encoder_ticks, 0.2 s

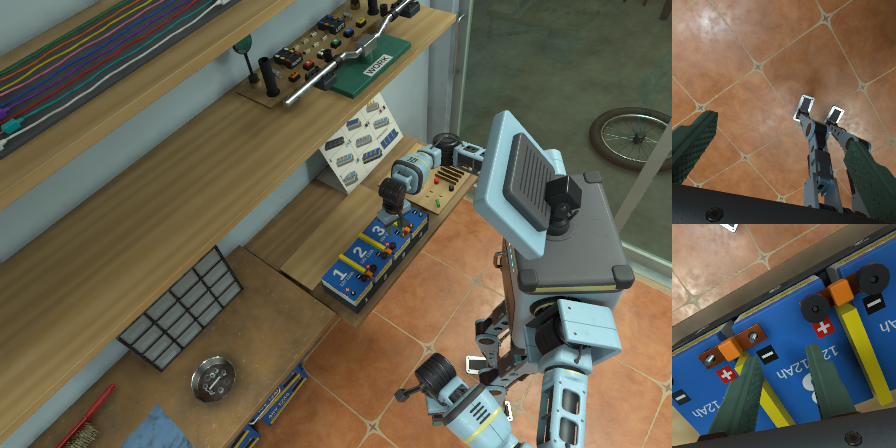R joints 81 46 -69 108 82 -102 108, 428 -227 157, 0 0 -100, 76 65 0, 36. L joints 115 81 -95 126 100 -99 -126, 312 382 229, 0 0 -100, 15 -99 0, 104. Torso joints 520. Base. Camera 357 728 1474, 17 -59 -79, -98 -10 -14
2971,2569,1263,3274,2986,887,3280,36,3355,2972,972,3482,3188,921,619,104,520,0,0,2048

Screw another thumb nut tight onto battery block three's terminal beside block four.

2969,2664,1267,3298,3005,902,2982,36,3356,2973,973,3482,3188,920,618,104,519,0,0,2048
